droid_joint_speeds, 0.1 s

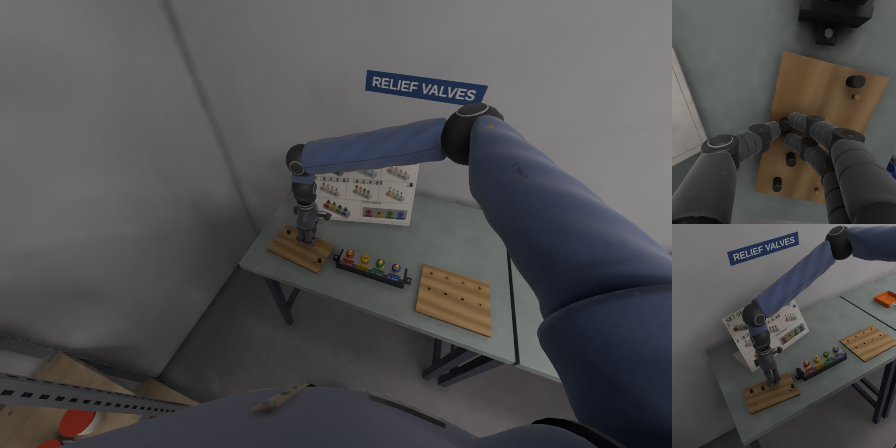R joints 84 2 -110 84 -70 -4 4, 706 177 35, 1 0 -100, -98 19 -1, 7, tips 0 -16 177, 15 15 179, -15 12 178. Torso joints 860. Base. Camera 135 7 820, 63 8 -77, 12 -99 0

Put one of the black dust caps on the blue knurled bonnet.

[0.00, 0.00, 0.00, 0.00, 0.00, 0.00, 0.00, 0.98, 0.000, 0.021, -0.006, 0.000, -0.017, -0.005, 0.000, 0.031, -0.010, 0.000, 0.000, 0.000, 0.00]
